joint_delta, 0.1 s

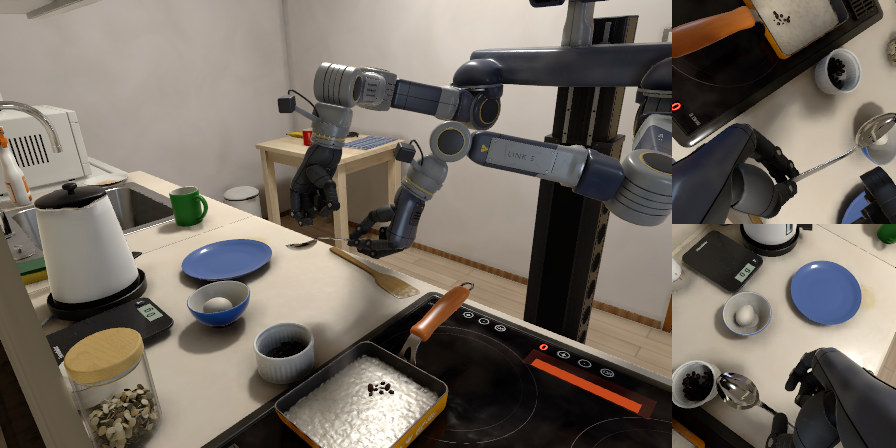R joints 18 104 -93 43 92 -85 117, 694 -150 161, 24 55 -80, 15 -84 -53, 15, tips 17 26 106, 17 68 107, 7 43 74, -10 40 66, -21 39 60. L joints 4 81 -72 64 64 -70 149, 630 -124 114, 30 -85 -43, -30 -52 80, 0, tips 16 -39 123, 24 -50 125, 7 -50 125, -10 -43 55, -22 -42 51. Torso joints 505. Camera 1151 387 447, -63 -68 -38, -72 69 -6

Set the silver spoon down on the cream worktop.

R498499501497501499501500t501500499i500500500m500500501r500500499l500500500 L500501500499500500499500t504462478i493520489m497520487r500500500l500500500
